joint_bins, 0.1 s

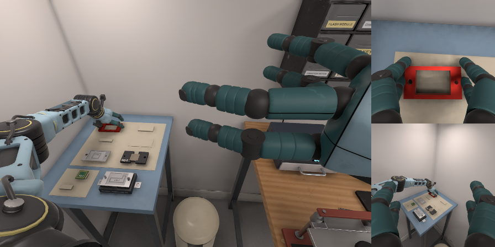R joints 71 20 -33 139 66 -66 119, 296 85 499, 25 96 -10, 96 -25 10, 112, tips 19 -66 131, 19 66 131, -19 66 131, -19 -66 131. L joints 52 72 -67 46 89 -40 94, 507 713 25, 46 28 -84, 51 -86 0, 76, tips 19 49 134, 19 -43 135, -19 -56 133, -19 56 133. Torso joints 674. Base. Camera 124 47 582, 65 41 -64, 53 -85 0

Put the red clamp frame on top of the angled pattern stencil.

128 128 128 128 128 128 128 255 128 128 128 128 128 128 128 128 128 128 128 128 129 130 128 131 127 127 130 174 128 128 128 128 128 128 128 128 128 128 128 128 128 128 128 128
